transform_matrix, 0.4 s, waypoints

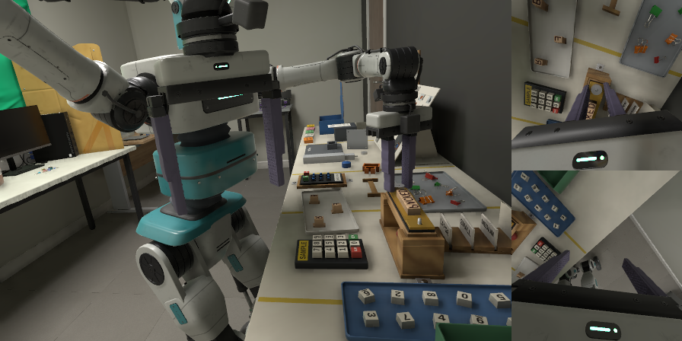R 385 -331 240, 0 -1 -100, -48 -88 1, 128. L 515 91 108, 0 0 -100, 68 74 0, 34. Base. Camera 639 -630 378, -55 78 -29, 83 54 -12
right matrix: 0.878 -0.479 -0.001 0.385 -0.479 -0.878 -0.006 -0.331 0.002 0.005 -1.000 0.240; gripper: 0.128
left matrix: -0.737 0.676 0.000 0.515 0.676 0.737 0.000 0.091 -0.001 0.000 -1.000 0.108; gripper: 0.034
base: 0.000 0.000 0.000

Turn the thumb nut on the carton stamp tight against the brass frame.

right matrix: 0.878 -0.479 0.000 0.385 -0.479 -0.878 -0.006 -0.331 0.002 0.005 -1.000 0.240
left matrix: -0.861 0.508 0.001 0.516 0.508 0.861 -0.001 0.091 -0.001 -0.001 -1.000 0.108; gripper: 0.039
